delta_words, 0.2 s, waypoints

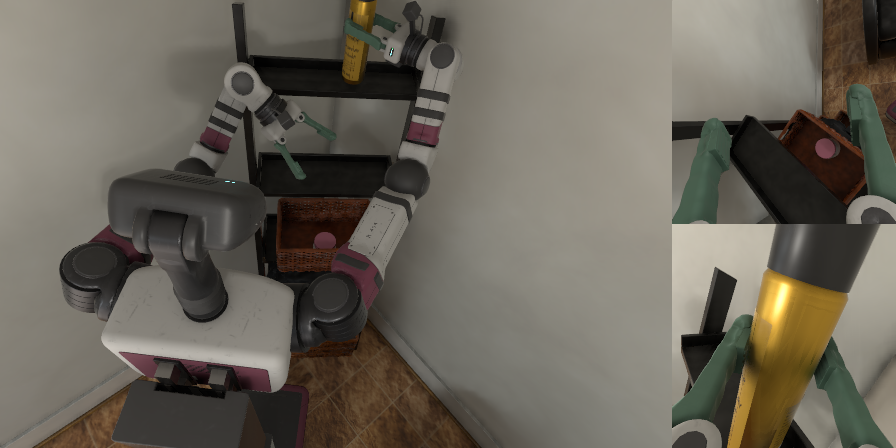R 90 418 829, -84 -6 54, 54 -2 84, 49. L 12 611 619, 72 65 -23, -55 33 -77, 100. Camera 2012, 8 81 58, 100 -10 0

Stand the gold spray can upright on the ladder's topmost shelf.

R down 10 away 13 cw 1 close 11 L right 1 near 1 tipaway 0
